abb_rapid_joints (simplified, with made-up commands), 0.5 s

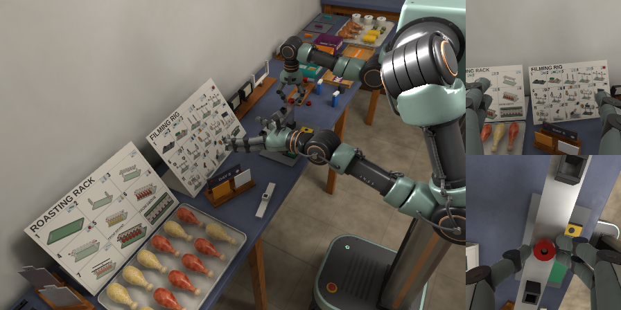R joints 18 -1 84 0 -102 166, 514 -233 167, -1 0 -100, -97 -25 1, 30, tips 0 -24 145, 12 24 146, -12 23 146. L joints -36 10 139 0 -23 92, 452 238 383, 98 -7 -18, -10 -99 -11, 126, tips 0 75 145, 12 -74 147, -12 -74 147. Torso joints 930. Base. Camera 56 848 1000, 43 -58 -69, -86 -51 -11
T_ROB_R: MoveAbsJ [18.4,-0.6,83.8,-0.4,-102.5,165.7], v10, fine, tool0;
T_ROB_R: g_MoveTo 30.4;
T_ROB_R: Set_thumb [0.0,-24.0,145.2];
T_ROB_R: Set_index [11.5,23.8,146.3];
T_ROB_R: Set_middle [-11.5,23.2,146.3];
T_ROB_L: MoveAbsJ [-36.0,10.0,139.1,-0.2,-23.2,91.9], v10, fine, tool0;
T_ROB_L: g_MoveTo 126.1;
T_ROB_L: Set_thumb [0.0,75.1,145.4];
T_ROB_L: Set_index [11.5,-74.1,146.5];
T_ROB_L: Set_middle [-11.5,-74.1,146.5];
Set_torso [930.3];
Set_base [0.0,0.0,0.0];

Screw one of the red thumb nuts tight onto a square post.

T_ROB_R: MoveAbsJ [18.2,-0.7,84.4,-0.6,-103.1,108.1], v10, fine, tool0;
T_ROB_R: g_MoveTo 31.1;
T_ROB_R: Set_thumb [0.0,-25.0,145.2];
T_ROB_R: Set_index [11.5,24.1,146.3];
